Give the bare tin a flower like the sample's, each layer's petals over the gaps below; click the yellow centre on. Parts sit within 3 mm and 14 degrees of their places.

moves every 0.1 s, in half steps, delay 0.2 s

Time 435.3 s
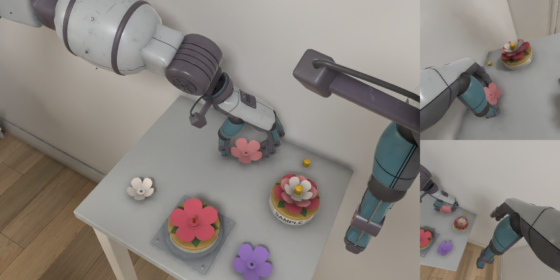C550 R548578300500600500562500579119t521486652i530630654m506630655e522552168 L526659373501600499400501494069t521488653i530399655m506399655e392587412

L500492500e500490500
L497484494e498488500
L490478485500498500500m500501500e496484501
L482474470500494500500i500501500e494480501
L472472453500492500500e492476501
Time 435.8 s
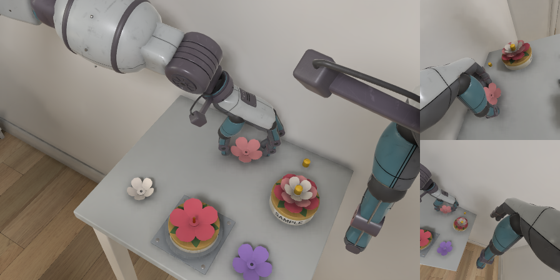C550 R548578300500600500562500579119t521486652i530630654m506630655e522552168 L525657372501600499400501494068t521488653i530399655m506399655e392585412

L462468436500488500500t500498500e492476501
L452466423500486500500i500501500e496472499
L449466416500484500500e501470496
L447468414500484500500m500501500e507470493
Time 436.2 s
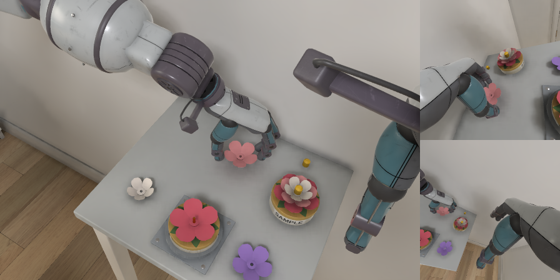C550 R548578300500600500562500579119t521486652i530630654m506630655e522552168 L519651361501600500401501487068t521488653i530399655m506400655e390580412

L447472414498484502500e511474493
L449474416498486502500i500502500e521476487
L451476419500486502500e526474485
L454484427500488502500e526476485
